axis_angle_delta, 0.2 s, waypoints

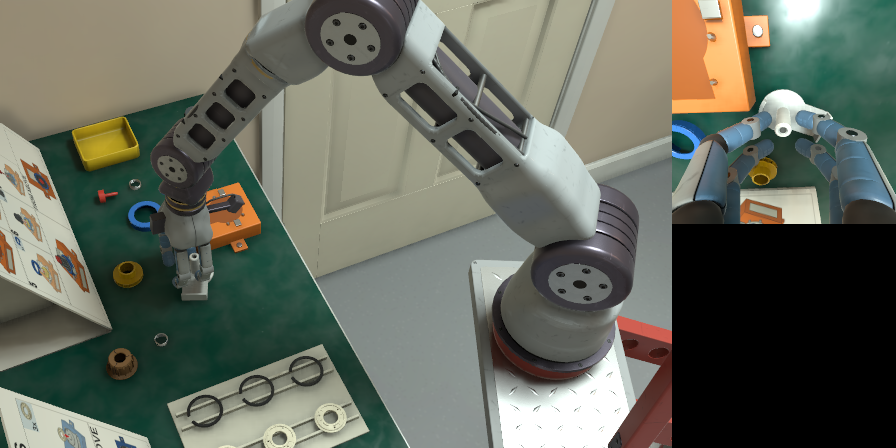R 832 -147 28, 8 4 -100, -43 90 0, 25, tips 18 -21 146, 18 21 147, -18 21 147, -18 -21 146. Camera 659 692 1165, -5 -64 -77, -100 0 6

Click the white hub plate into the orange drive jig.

position: 0.0 0.0 -0.5; rotation: -0.34 -0.93 -0.16 0.1; thumb: 0.0 0.0 0.0; index: 0.0 0.0 0.0; middle: 0.0 0.0 0.0; ring: 0.0 0.0 0.0
